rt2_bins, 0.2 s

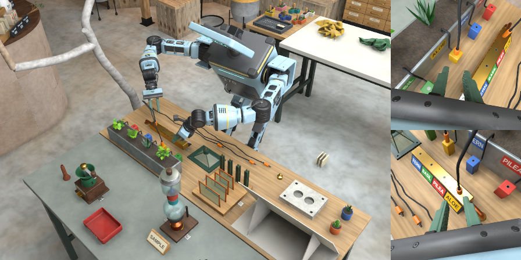R 547 -270 104, 43 50 -75, 78 -62 4, 28. L 669 -16 113, 23 -60 -76, -95 -32 -4, 28. Base. Camera 1712 1013 1445, -57 -49 -66, -62 79 -5

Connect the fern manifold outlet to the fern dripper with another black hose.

0 119 134 141 106 139 135 190 114 158 139 153 132 123 190 128 128 128
